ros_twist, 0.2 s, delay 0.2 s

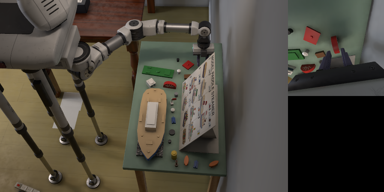R 827 255 70, 2 -21 -98, 100 6 0, 32. Base. Camera 736 -1012 1528, -12 57 -81, 99 10 -7

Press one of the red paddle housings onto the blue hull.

twist: {linear: {x: 0.000, y: 0.000, z: -0.029}, angular: {x: -0.02, y: 0.02, z: 0.02}}
gripper: {position: 0.032}
cmd_vel: {linear: {x: 0.000, y: 0.000}, angular: {z: 0.00}}
